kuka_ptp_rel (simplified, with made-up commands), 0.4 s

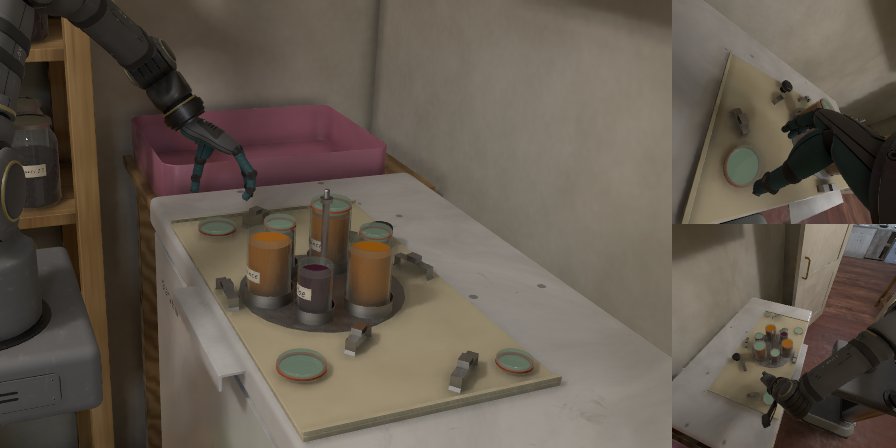R joints -66 31 -18 97 -35 56 106, 420 284 87, 0 -1 -100, 82 -58 1, 74, tips 13 -4 105, 18 83 106, 4 82 105. Torso joints 554. Base. Camera 71 -927 562, 38 84 -39, 92 -39 5

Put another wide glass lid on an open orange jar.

PTP_REL {A1 -0.09, A2 2.51, A3 0.12, A4 -0.14, A5 -0.16, A6 -1.78, A7 1.68}
GRIP(73.7)
